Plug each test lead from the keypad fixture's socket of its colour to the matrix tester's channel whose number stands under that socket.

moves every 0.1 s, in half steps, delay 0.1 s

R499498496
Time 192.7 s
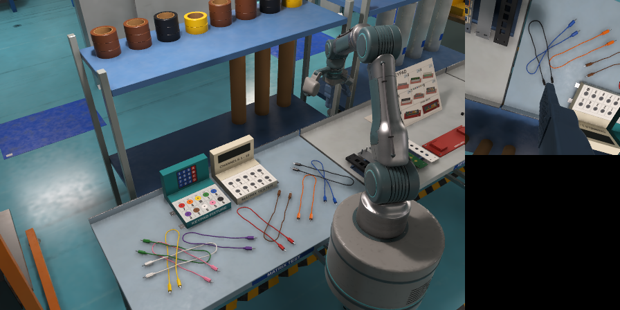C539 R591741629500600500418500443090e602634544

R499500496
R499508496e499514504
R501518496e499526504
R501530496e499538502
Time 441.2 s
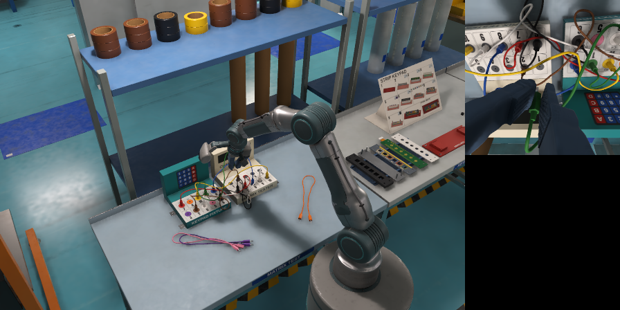C539 R488795596487592536403495478010e553684517

R492604515
R485590507502500499500
R485566505
R490540501
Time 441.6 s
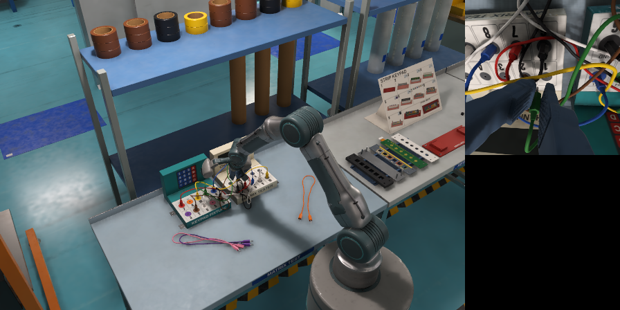C539 R486815600487590542403496477010e545693524

R494524500
R498510501
R500504500
hold
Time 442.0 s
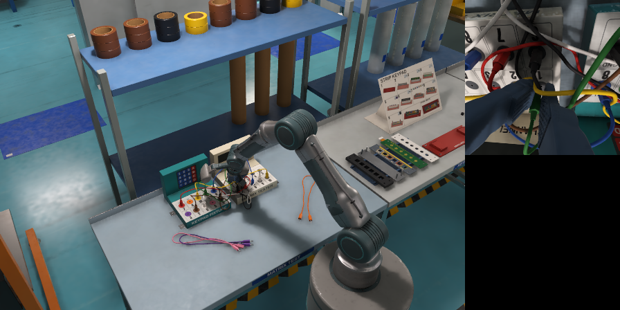C539 R485819600487590542403496477010e543696525

hold
R501506498
R499512498501500498500
R496510501
R493504504
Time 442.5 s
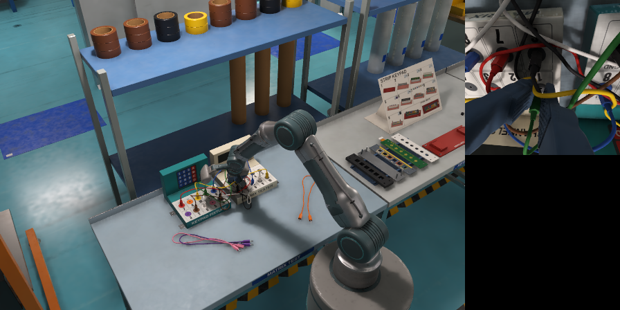C539 R485821600488590542403497477010e542697525

R492500507
R492500507
hold
R498500501
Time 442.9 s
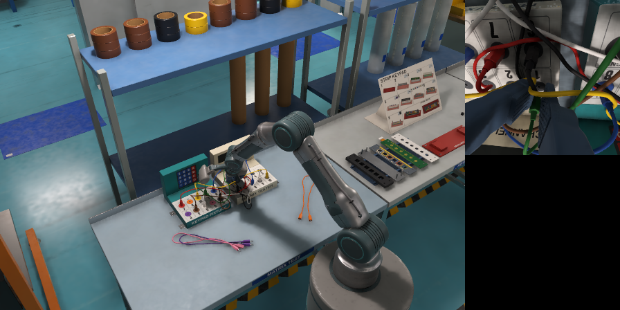C539 R483821602488590542403498477010e541698526

R500502500
hold
R502504499
R501504498
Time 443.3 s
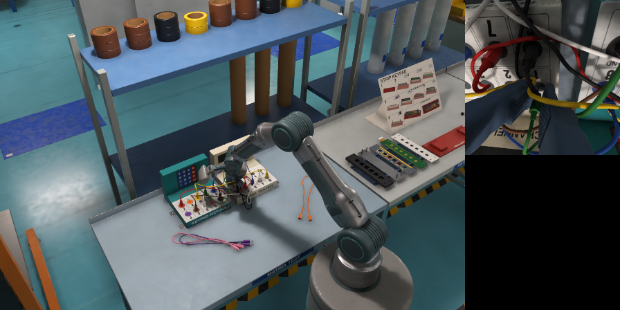C539 R483822602488590542403498477010e541699526

R501508498
R499508498
hold
hold
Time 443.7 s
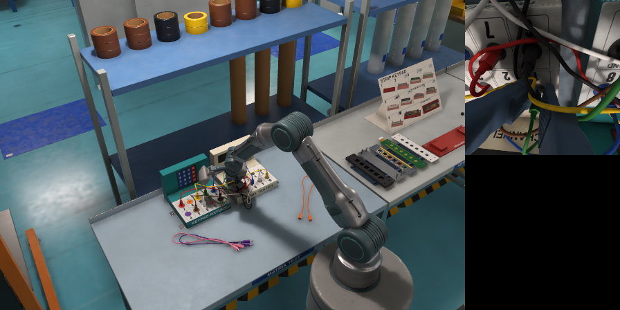C539 R483823602488590543403498477010e540699527

hold
hold
R501504498
R501512498
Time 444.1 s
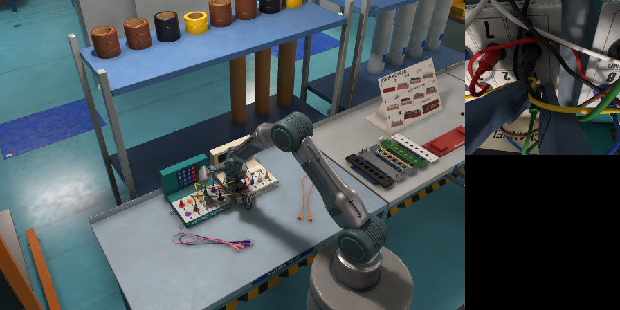C539 R483823602488590543403498477010e540699527

R501518498
R501518498
R501512498500500500510
R501506498500500500506
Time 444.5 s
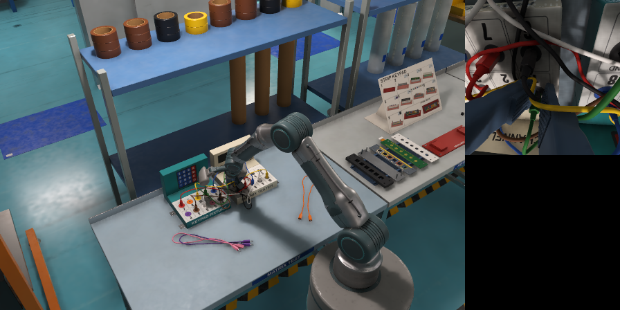C539 R483824602488589543403498477010e540700527

R502500499498500499500
R502496501486500496500
R501492502475502493500
R500490500469502493500
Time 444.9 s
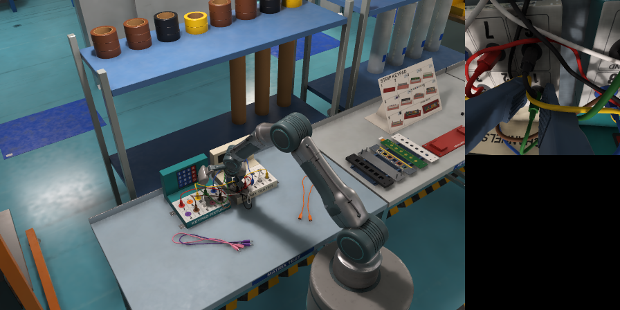C539 R483823602491593535402499478016e540701529

R499490498467500493500
R503492495466500492500
R505494494468500491500
R503496497480500496500
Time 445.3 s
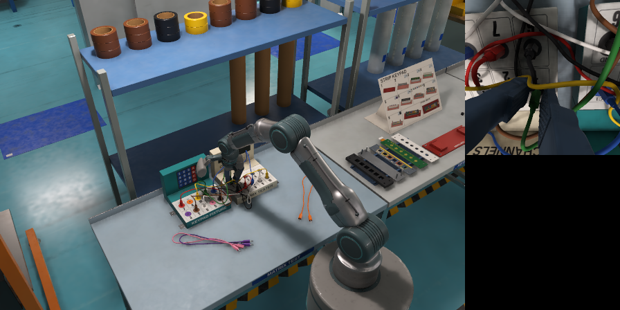C539 R483822602497599511402500478016e540707535

hold
R503496497
R503496497502500499484
R502498499
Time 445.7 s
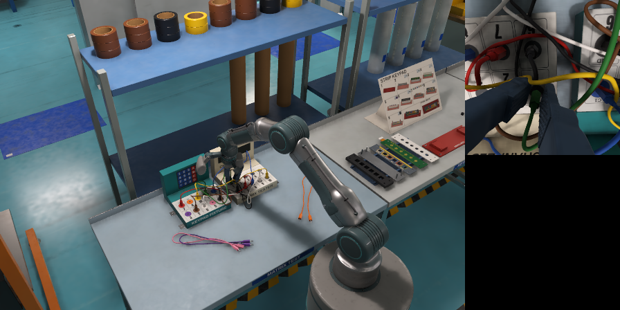C539 R483822602498600508402499478016e540708536

hold
hold
hold
hold
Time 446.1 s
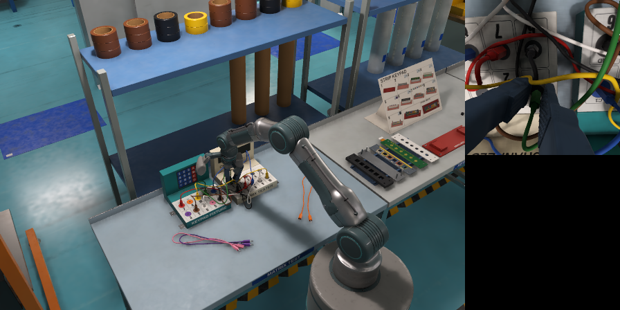C539 R483822602498600509402500478011e539708536

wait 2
R504498499
R504510499
R504522499
R504536499
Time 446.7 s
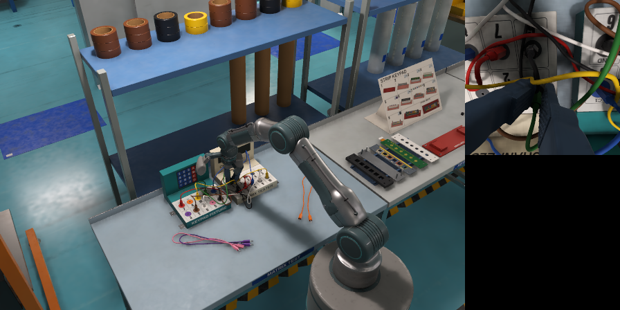C539 R483822602497600509402499478010e539709536

R501544498
R503540497
R503534497
R503518497
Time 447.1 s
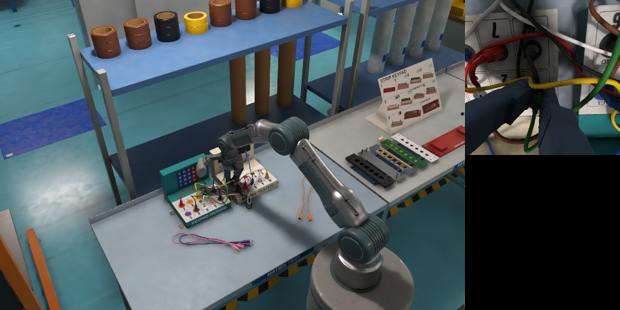C539 R483824602497599511402500478010e539710536

R503504497
R503500497
hold
hold
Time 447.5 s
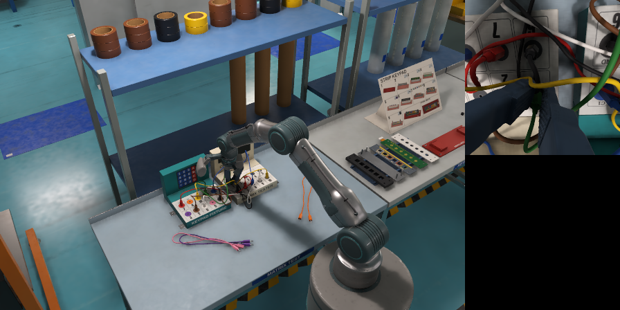C539 R483824602498600509402500478010e539709536

R501500498
R501500498500500500510
R501500498500500500506
hold
hold
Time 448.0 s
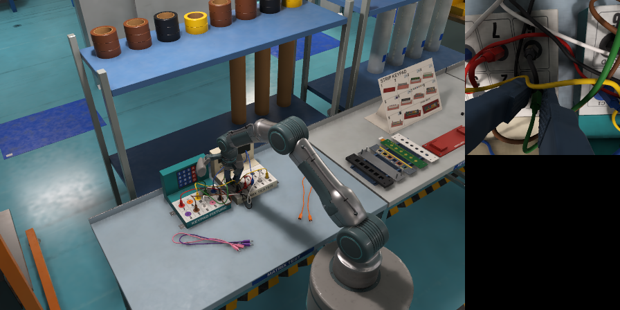C539 R483824602498600509402500478017e539709536

hold
R499496498
R499494498
R499482498
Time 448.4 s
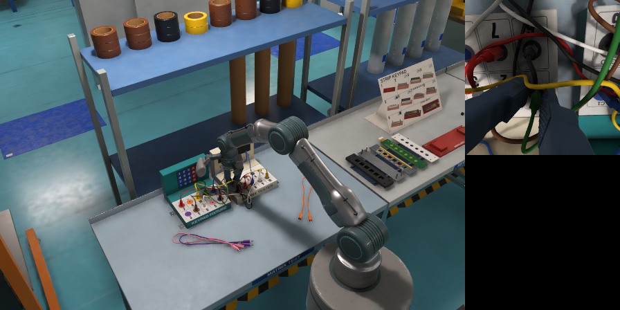C539 R483824602498600509402500478017e539709536

R502464499
R501434498498498501500
R503412491494492502500
R507406467485476500500
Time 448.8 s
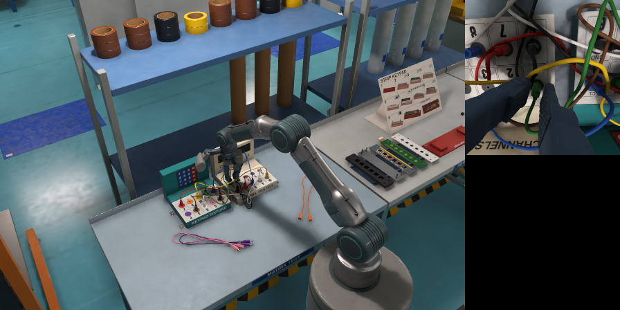C539 R483812601497600508403499476017e542704533

R512418438473460500515
R516448414466452498500
R516478403465450494500
R516496401464448490500
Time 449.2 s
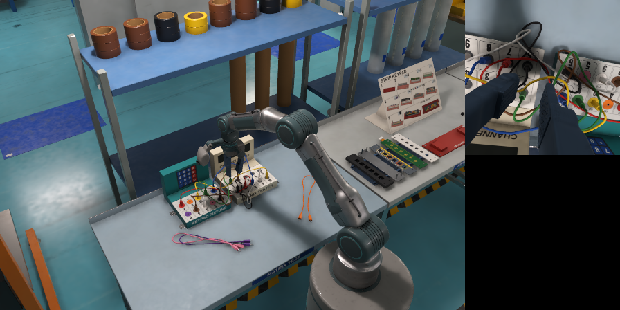C539 R485801585500599486415492447032e544699530

R515498404464448486500
R516498407466448483500
R516498409466450479500
R516500409468450476500
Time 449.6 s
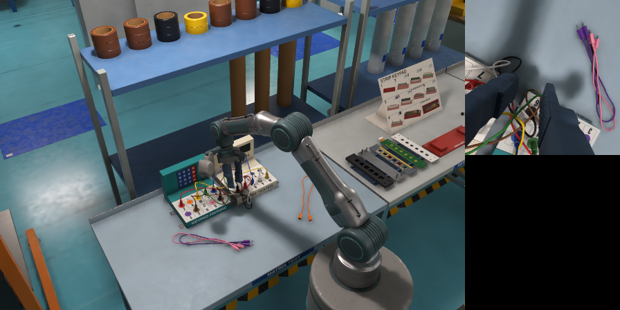C539 R488800567519592467439485423032e539702528

R514502410471450473500
R516508407474450470500
R516514407479450467500
R516528407483450463500
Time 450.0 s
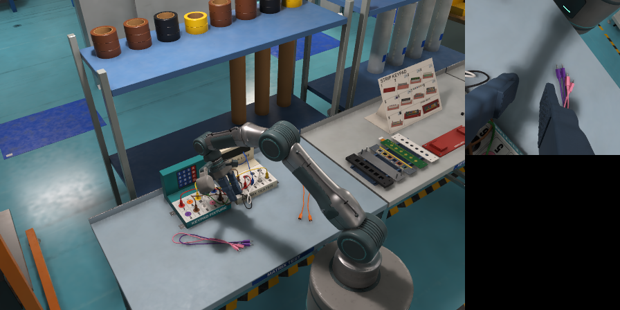C539 R491802548550579464466480408032e528708522

R514542408486452462500
R521560416491454465500
R528570429495458468500
R529566451497470476500
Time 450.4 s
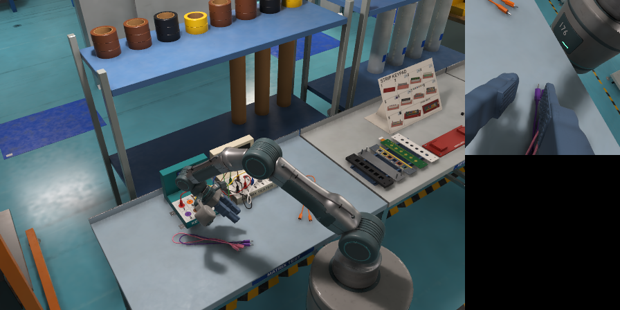C539 R495814531578560481493479403032e514718511

R527554473500482485500
R521536487
R516522491
R507508496
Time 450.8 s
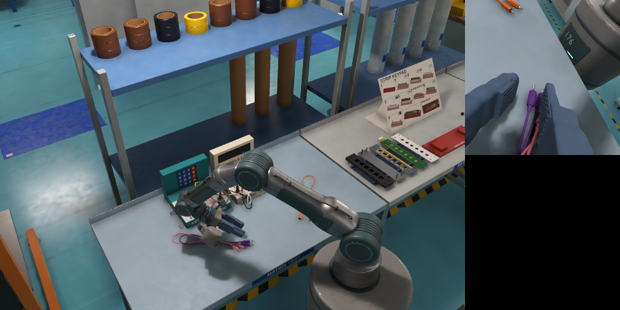C539 R499823527583555488500479402032e510723508

R504502499500500500500
hold
hold
R510502499490498501488
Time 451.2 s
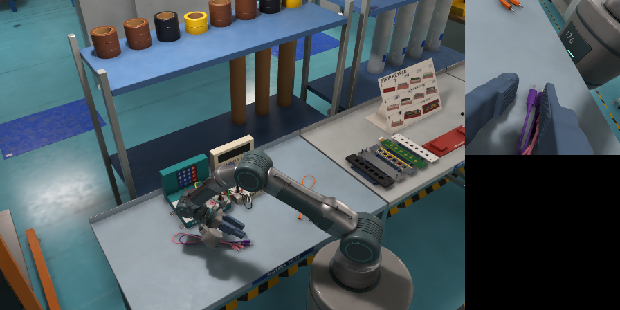C539 R499824526583554488500479402032e510724508

R516508499481498499500
R521510500477496501500
R519510501477496501500
R521510500477496501500
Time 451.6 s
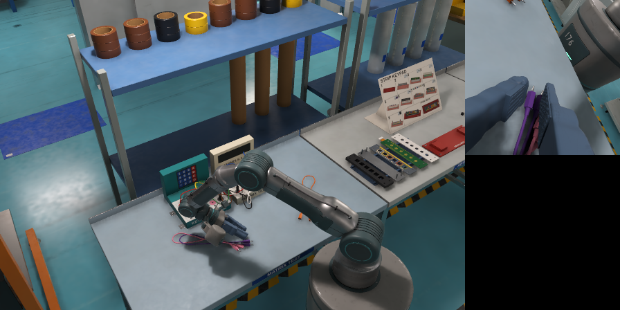C539 R502826526583552482502464407020e510725511

R519512501479496500497
R513512500487498500500
R506514500
R504514501
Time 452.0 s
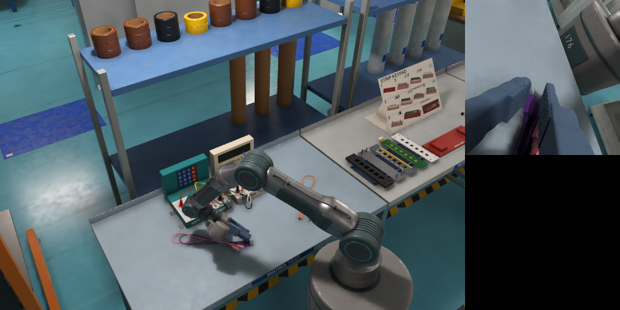C539 R504829527584550478504455411017e510728513

R502510501500500500500
R502504499
hold
hold
R502498499496500501500
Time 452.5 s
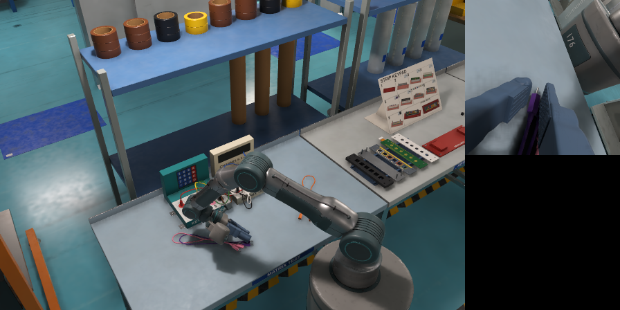C539 R504830527584550478503456410016e509729514

R502496499492500500500
R501498502487500500500
R502502506485498500500
R502504508496494501500
